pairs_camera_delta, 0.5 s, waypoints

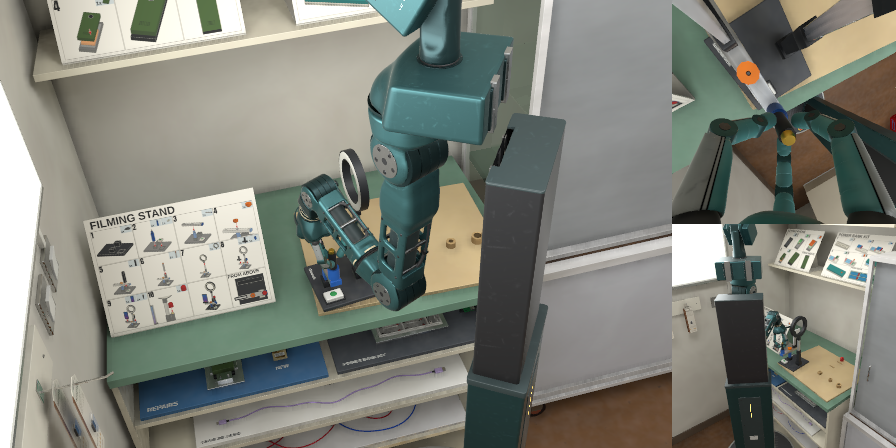R -10 77 1787, 33 70 63, 72 25 -65, 22, tips 0 -19 152, 16 10 152, -17 10 152. Base. Camera 1375, -7 -77 -64

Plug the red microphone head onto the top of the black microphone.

position x=+0 y=-2 z=-1 grip=+7 thumb thumb_x=+0 thumb_y=-3 thumb_z=+1 index index_x=+4 index_y=+2 index_z=+1 middle middle_x=-3 middle_y=+2 middle_z=+1 | base forward=+0 left=+0 turn_left=+0.0
